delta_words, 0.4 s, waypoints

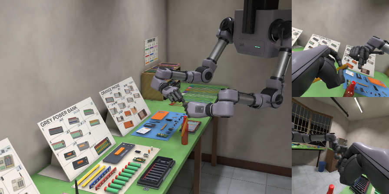R 190 520 1547, 56 71 -44, 9 -57 -82, 0, tips 21 44 80, 20 46 124, 5 43 74, -11 40 66, -27 37 60. L 209 526 1461, -23 50 84, 95 28 10, 1, tips 16 -34 108, 22 -54 109, 5 -45 63, -12 -43 55, -28 -41 51. Base. Camera 758, -1 30 96, 100 2 0

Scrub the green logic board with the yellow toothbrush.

R right 0t500500500i500501500m500500500r500500500l500500500 L right 0 close 1t503487494i499512491m500501501r500501500l500500500 B517483472
